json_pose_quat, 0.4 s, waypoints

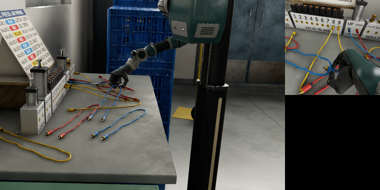R 252 -332 39, 21 46 -86, 88 -47 -4, 2, tips 17 34 107, 18 57 108, 7 45 63, -10 42 56, -22 42 51. Base. Camera 758 1225 492, -37 -89 -28, -93 37 5
{"arm": {"position": [0.252, -0.332, 0.039], "rotation": [0.152, -0.832, -0.490, -0.213], "gripper": 0.002, "thumb": [0.017, 0.034, 0.107], "index": [0.018, 0.057, 0.108], "middle": [0.007, 0.045, 0.063], "ring": [-0.010, 0.042, 0.056], "little": [-0.022, 0.042, 0.051]}, "base": [0.000, 0.000, 0.000]}

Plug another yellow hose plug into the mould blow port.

{"arm": {"position": [0.181, -0.318, 0.034], "rotation": [0.138, -0.782, -0.581, -0.177], "gripper": 0.000, "thumb": [0.020, 0.049, 0.098], "index": [0.022, 0.041, 0.099], "middle": [0.007, 0.044, 0.063], "ring": [-0.010, 0.043, 0.056], "little": [-0.022, 0.041, 0.052]}}
